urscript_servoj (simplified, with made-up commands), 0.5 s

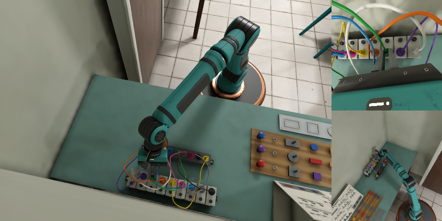R joints 6 22 78 27 54 129, 978 -8 139, 48 32 -81, 56 -83 0, 12. Camera 1043 87 1002, -35 -23 -91, -59 81 2
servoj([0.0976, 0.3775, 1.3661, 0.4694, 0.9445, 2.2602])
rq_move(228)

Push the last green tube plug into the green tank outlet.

servoj([0.0984, 0.3739, 1.3902, 0.4949, 0.9139, 2.2357])
rq_move(255)
